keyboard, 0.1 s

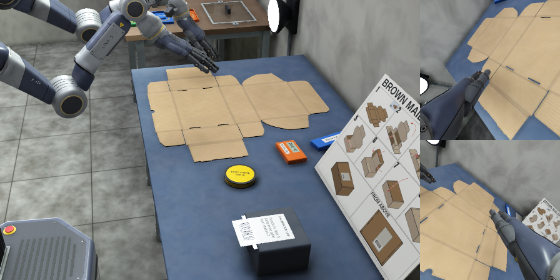R -87 654 1323, 0 100 0, 99 0 12, 30, tips 55 104 75, 26 143 97, 4 154 102, -17 145 98, -39 121 88. L -76 746 1652, -26 97 4, -95 -26 14, 30, tips 55 -104 75, 26 -143 97, 5 -154 102, -17 -145 97, -39 -121 88. Base. Camera 1638, 0 55 83, 100 0 0

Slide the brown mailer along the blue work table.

-
